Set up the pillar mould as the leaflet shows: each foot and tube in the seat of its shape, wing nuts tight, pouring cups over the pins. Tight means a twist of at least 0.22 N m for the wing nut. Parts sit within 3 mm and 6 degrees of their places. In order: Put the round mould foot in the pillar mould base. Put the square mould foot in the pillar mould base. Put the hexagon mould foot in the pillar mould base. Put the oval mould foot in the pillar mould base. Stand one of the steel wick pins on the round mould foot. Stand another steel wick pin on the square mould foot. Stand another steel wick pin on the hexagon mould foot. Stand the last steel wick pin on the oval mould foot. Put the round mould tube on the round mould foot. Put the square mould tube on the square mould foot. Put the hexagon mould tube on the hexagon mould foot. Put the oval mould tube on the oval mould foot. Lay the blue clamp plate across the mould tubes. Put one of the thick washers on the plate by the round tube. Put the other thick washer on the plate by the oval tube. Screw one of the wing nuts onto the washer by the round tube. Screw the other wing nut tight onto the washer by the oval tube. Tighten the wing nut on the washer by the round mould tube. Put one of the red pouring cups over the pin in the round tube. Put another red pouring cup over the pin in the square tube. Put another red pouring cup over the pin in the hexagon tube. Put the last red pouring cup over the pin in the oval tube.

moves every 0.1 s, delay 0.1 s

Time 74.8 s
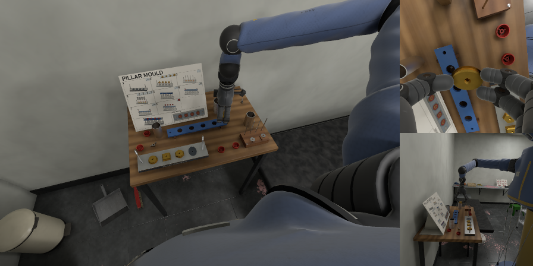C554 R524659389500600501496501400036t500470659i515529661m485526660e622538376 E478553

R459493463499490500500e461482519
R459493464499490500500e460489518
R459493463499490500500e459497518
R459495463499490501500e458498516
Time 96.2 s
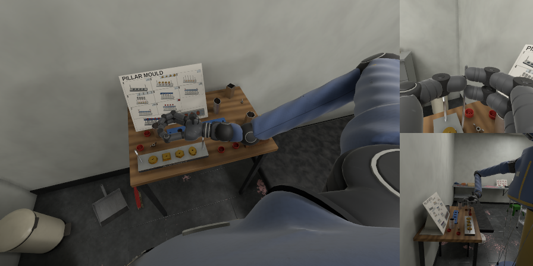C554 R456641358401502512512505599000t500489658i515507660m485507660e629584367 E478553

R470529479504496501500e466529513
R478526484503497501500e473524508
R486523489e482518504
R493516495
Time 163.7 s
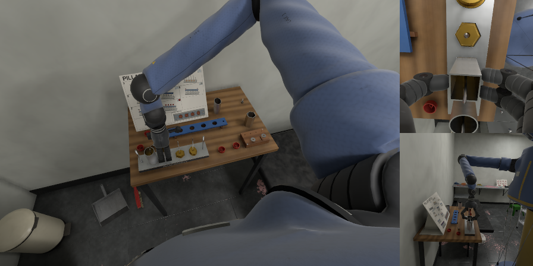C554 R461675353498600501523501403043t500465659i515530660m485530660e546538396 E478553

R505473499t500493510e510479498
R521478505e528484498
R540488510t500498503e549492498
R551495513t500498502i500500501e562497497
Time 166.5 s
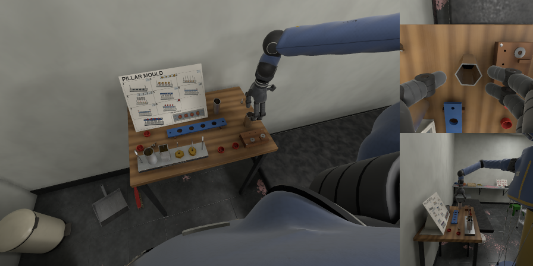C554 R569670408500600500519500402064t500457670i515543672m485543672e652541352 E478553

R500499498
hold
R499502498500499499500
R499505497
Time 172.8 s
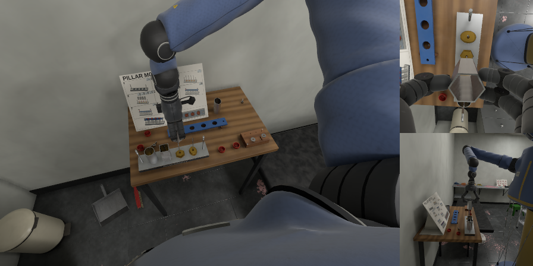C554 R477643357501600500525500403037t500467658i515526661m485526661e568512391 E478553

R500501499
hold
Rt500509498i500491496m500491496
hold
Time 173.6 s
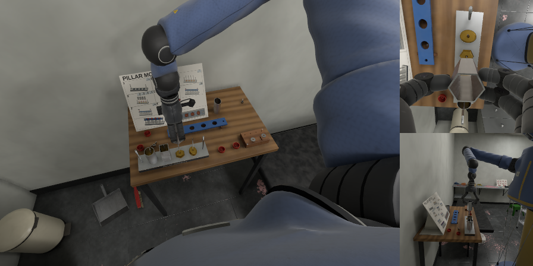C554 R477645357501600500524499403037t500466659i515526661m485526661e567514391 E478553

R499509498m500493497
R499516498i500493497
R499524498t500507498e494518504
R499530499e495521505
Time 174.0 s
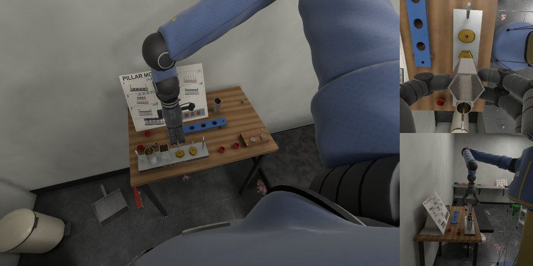C554 R476651357501600499523499403038t500466659i515526660m485526661e565519392 E478553

R500534499
R500532499
R500527499
R500521499
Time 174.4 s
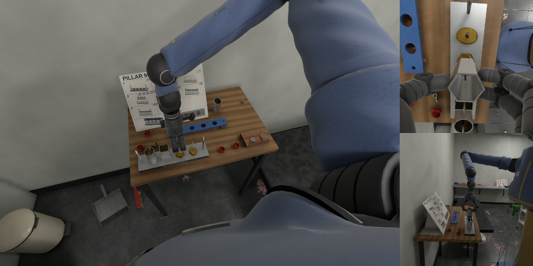C554 R477666357501600499523498403038t500466659i515526660m485526661e562530394 E478553

R499516498
R499510499
R499506499e499504500
R500504498
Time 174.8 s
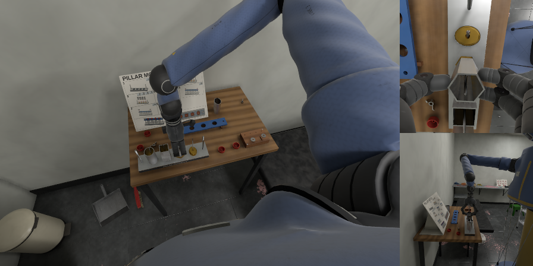C554 R477673357501600499523499403038t500466659i515526660m485526661e561534395 E478553

R500503498
R500503499
R499503499
R499502499
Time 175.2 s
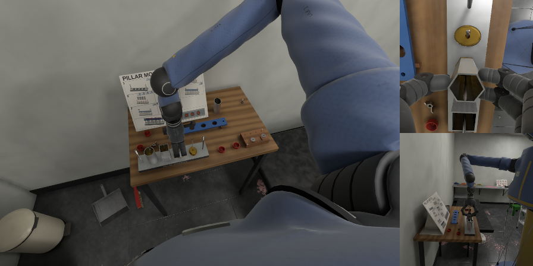C554 R477674357501600499523499403038t500466659i515526660m485526661e561535395 E478553

R499502499
R499501498
R499501498
hold
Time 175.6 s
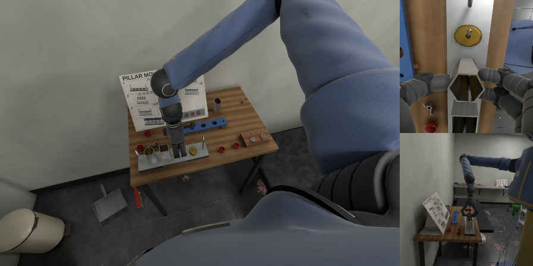C554 R476676357501600499523499403038t500466659i515526660m485526661e560536395 E478553

hold
R500500499t500505499i500495498m500495498
Rt500502499i500498499m500498499
R500499499t500499501i500501500m500501500
R500498499t500498504i500502500m500502500
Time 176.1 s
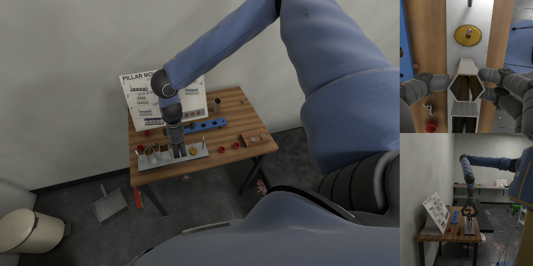C554 R476676357501600499523499403038t500466659i515526660m485526660e561536395 E478553

R499493498t500498505i500503500m500503500
R499487498t500496508i500504500m500504500
R500477499t500489514i500516514m500517514
R501468500t500489512i500512513m500512513e508477496
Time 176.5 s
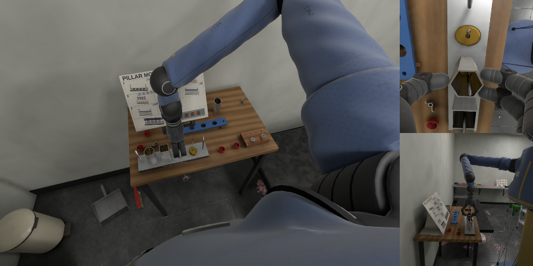C554 R476672357501600499523499403046t500461666i515530661m485530661e561534395 E478553

R504458504t500494508i500508510e513469493
R508453512t500498501i500504505m500504505
R516460525500501499500t500500499m500503503
R523473536500502499500i500503502
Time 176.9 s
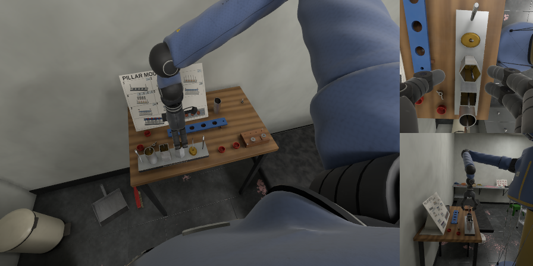C554 R481653363501600499522499403070t500452676i515544676m485544676e572519392 E478553

R527489543500502500500t500501498e543495491
R529501546500502500500e540503492
R529507545501502500500e536509493
R529508545501502500500e532508492
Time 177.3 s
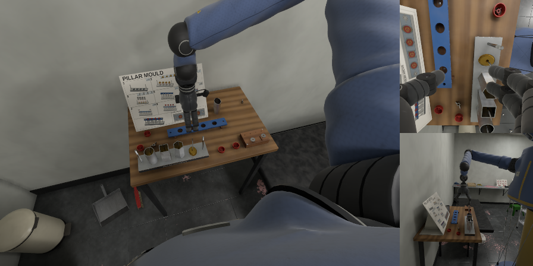C554 R493652383501600499520499402069t500453675i515545676m485545676e589520388 E478553

R529508545501502500500
R529508545501502500500
R530509545501502499500
R529509545501502500500e518508495
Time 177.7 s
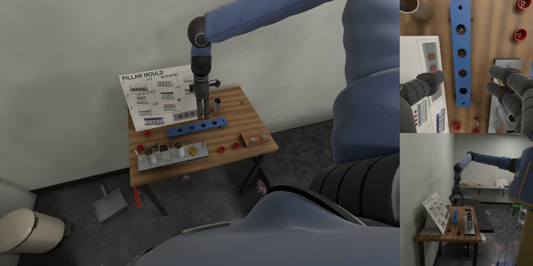C554 R506656403501600499517498401069t500454674i515545676m485545676e600523384 E478553

R528509545502502500500
R529508545502502500500
R529508544501502500500
R527508543501502500500
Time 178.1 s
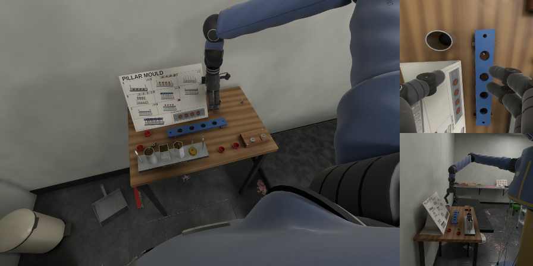C554 R518661420500600499514499401069t500454674i515545676m485545676e605525383 E478553

R522511535e507519500
R515513524502501500500e505522501
R508513512
R502510502
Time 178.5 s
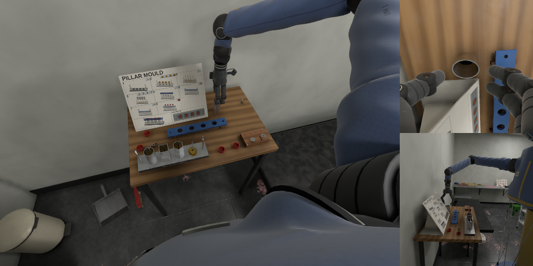C554 R527667434500600499512499401069t500453674i515545676m485545676e609532382 E478553

R499504498
hold
hold
R499499499
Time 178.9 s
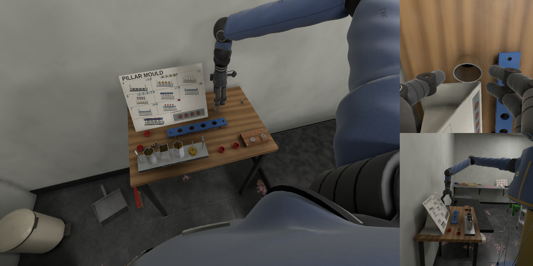C554 R527668434500600500512500401069t500453674i515545676m485545676e609533382 E478553

R499500499
R500506499
R500513499
R499518499
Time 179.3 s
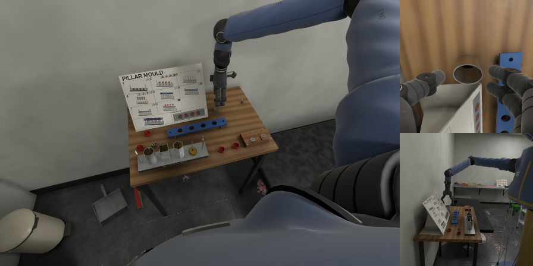C554 R527671435500600500512500401069t500453674i515545676m485545676e609534383 E478553

R499518499
R500516498
R499512498500500500500
R499507498
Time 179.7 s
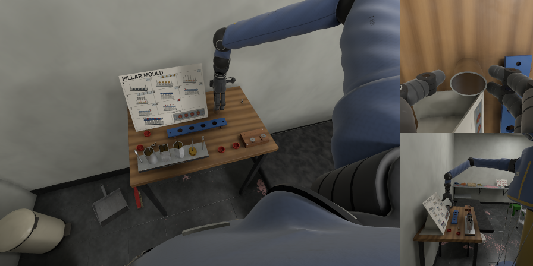C554 R527679434500600500512500401069t500453674i515545676m485545676e607539384 E478553

R499503499
R500500499
hold
hold
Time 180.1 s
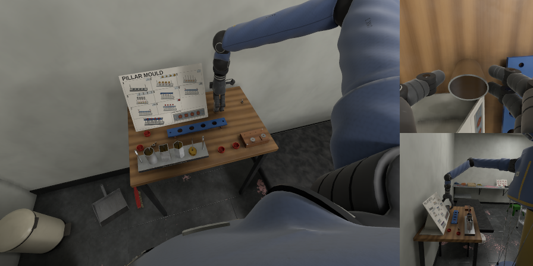C554 R527681435500600500512500401069t500453674i515545676m485545676e606540384 E478553

R499498499
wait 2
Rt500505493i500495493m500495493
hold
Rt500505492i500496492m500496492
Rt500503494i500496493m500497493
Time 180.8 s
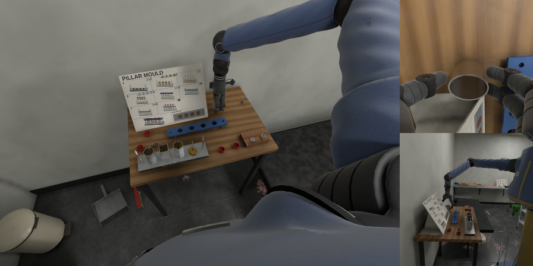C554 R527681435500600500512500401058t500459668i515539669m485539669e606540384 E478553

Ri500496493m500496493
Rt500502497i500496493m500496493
Rt500502497i500496496m500496496
Rt500502496i500496498m500496498
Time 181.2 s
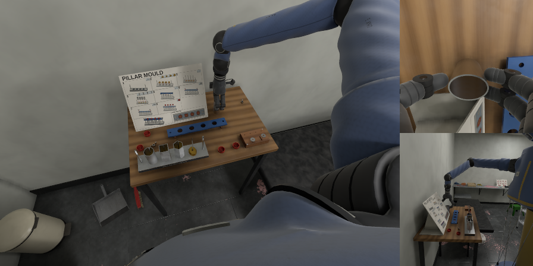C554 R527681435500600500512500401050t500462662i515534661m485534661e606540384 E478553

Rt500503496i500496499m500496499
Rt500503498i500494500m500494500
Rt500499502i500499499m500499499
Rt500503502i500498499m500498499
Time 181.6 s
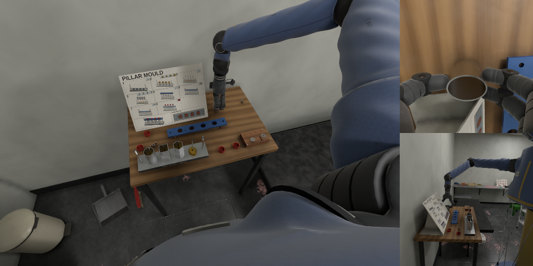C554 R527681435500600500512500401046t500462660i515531661m485531661e606540384 E478553

Rt500507500i500496498m500496498
Rt500510497i500494497m500494497
Rm500494498
Rt500509495i500492498m500493498
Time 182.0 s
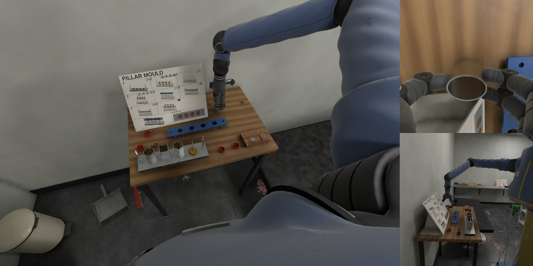C554 R527681435500600500512500401044t500465661i515531660m485531660e606540384 E478553

hold
hold
Rt500508497
hold
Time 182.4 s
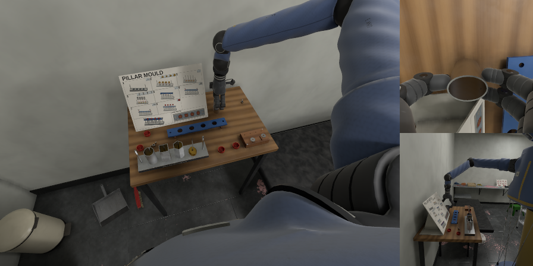C554 R527681435500600500512500401043t500465659i515531660m485530660e606540384 E478553

R499497498
hold
hold
R500498499
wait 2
R499494499
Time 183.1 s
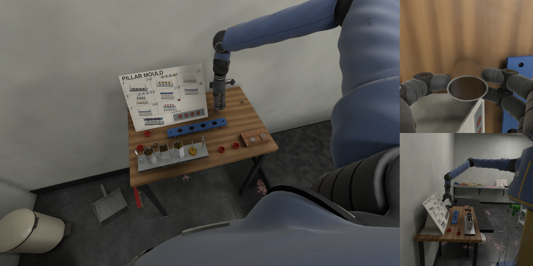C554 R527680434500600500512500401043t500465659i515531660m485530660e606540384 E478553

R499488498
R497481492e500490499
R493475485
R487474473500499500500
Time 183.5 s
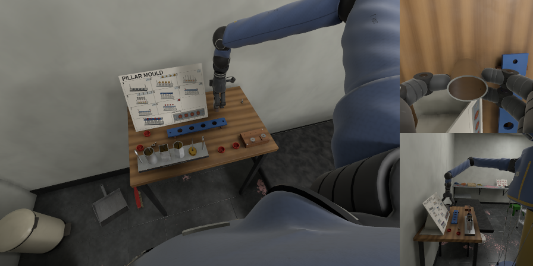C554 R525673432500600500512500401043t500465659i515531660m485530660e608535383 E478553

R483476462500498500500
R480476456500498499500
R479475455499498499500
R479475455499498500500e496489500
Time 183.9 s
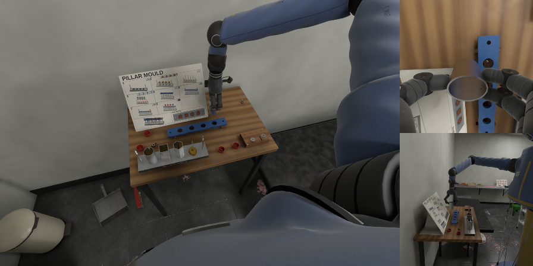C554 R517663415501600501515501401043t500465659i515531660m485530660e609531382 E478553

R479475455499498500500e496487500
R479475454499498500500e493488501
R478475454499498500500e490490502
R478475454499498500500e487489503
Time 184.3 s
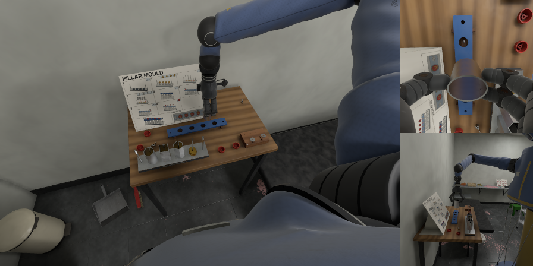C554 R509654398500600501517501402043t500465659i515531660m485530660e607526382 E478553

R479476454499498500500e485489503
R479475454499498500500e484487503
R479476454499497500500e482486503
R479477456e480485503
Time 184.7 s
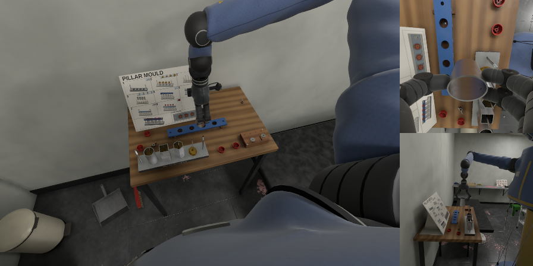C554 R499643377500600501521501402043t500465659i515531660m485530660e598518384 E478553

R480480458499498500500
R483493465
R488508475499499500500
R493513487
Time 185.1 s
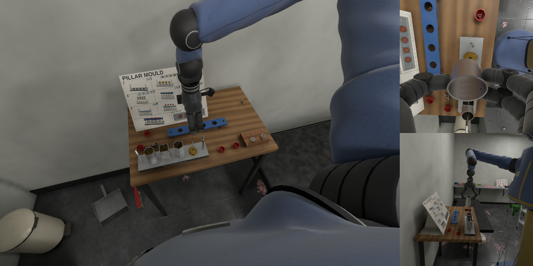C554 R493640363500600501523501403043t500465659i515531660m485530660e589515387 E478553

R498510495
R499504498
R499501498
hold
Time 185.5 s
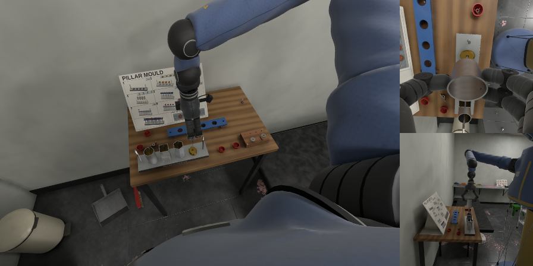C554 R492643361500600500523500403043t500465659i515531660m485530660e587518388 E478553

hold
hold
hold
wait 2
R500503498498503500500
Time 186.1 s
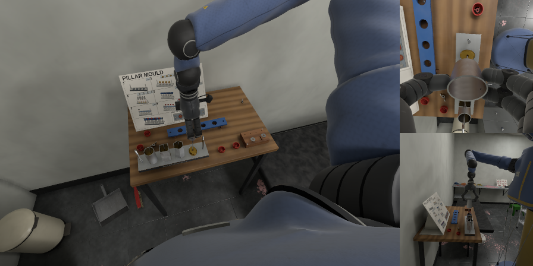C554 R492643361500600500523500403043t500465659i515531660m485530660e587518388 E478553

R501507497497505500500t500507498i500493498m500495499
R501509497498504500500t500506498
R500510498
R499517499i500494498e501512503
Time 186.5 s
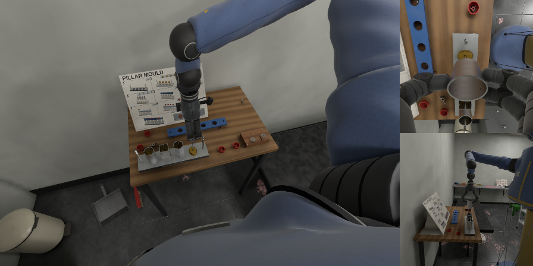C554 R492646361500600497518497402043t500465659i515531660m485530660e588522388 E478553

R499526499501500501500e498517503
R499531498t500506498
R500533498
R500531499500500500500
